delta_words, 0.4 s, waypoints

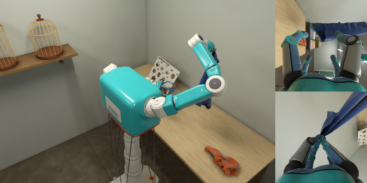R 467 582 1233, 69 49 53, -67 16 73, 0, tips 0 -6 125, 3 0 126, 0 7 124, -7 0 125. L 249 999 1391, 91 7 -41, 33 -73 60, 84, tips 0 49 123, 49 0 123, 0 -49 123, -49 0 123. Base. Camera 1353, -1 59 81, 100 2 0

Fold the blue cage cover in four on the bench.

R left 20 up 13 away 32 tipaway 0t500528479i461500469m500468473r534500471 L right 15 down 13 away 2 tipnear 1 ccw 8 tipright 3 open 1t500500500i501500500m500500500r500500500 B500500500
